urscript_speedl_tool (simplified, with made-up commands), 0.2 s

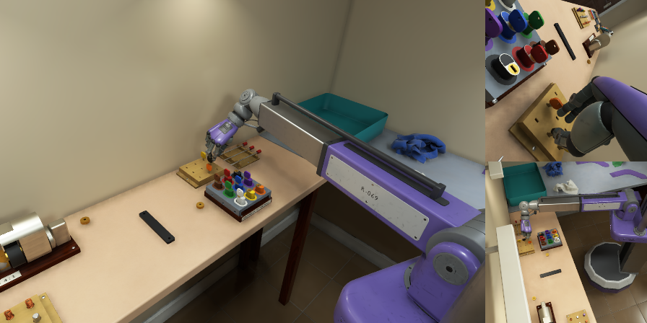R -48 602 978, -26 94 20, -63 0 -78, 16, tips 15 32 122, 24 64 123, 6 63 123, -9 31 75, -18 32 68. Base. Camera 684, 4 54 84, 100 -8 0

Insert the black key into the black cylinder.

speedl(in_tool([-0.076, -0.005, 0.043, 0.03, 0.01, 0.06]), a=5)
rq_move(210)
set_thumb([0.000, 0.000, 0.000])
set_index([0.000, 0.000, 0.000])
set_middle([0.000, 0.000, 0.000])
set_ring([0.001, 0.002, 0.005])
set_little([-0.003, 0.003, 0.005])
set_base([0.000, 0.000, 0.00])
